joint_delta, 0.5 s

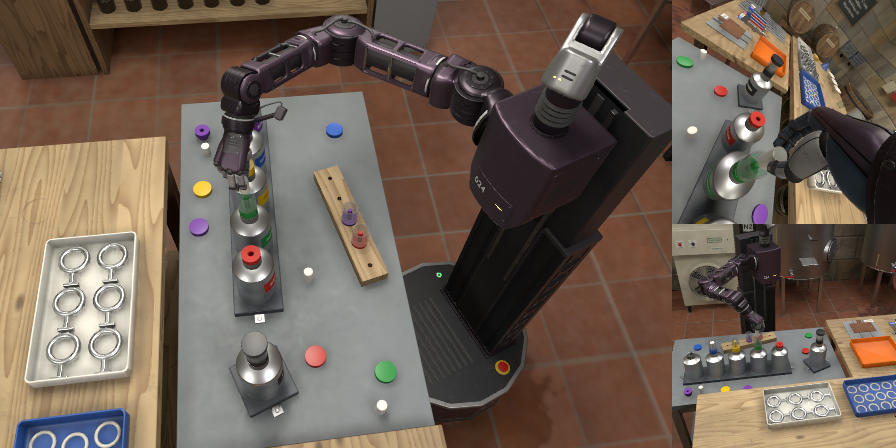R joints 84 65 -77 86 105 -66 -31, 534 -289 295, 0 -1 -100, 66 75 -1, 17, tips 13 21 105, 20 50 105, 6 51 106, -9 36 47, -18 35 43. Torso joints 701. Base. Camera 715 400 1250, -27 -45 -85, -88 47 4

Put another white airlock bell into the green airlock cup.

R456500495501493543484485t500510498i499497499m499493497r500500500l500500500
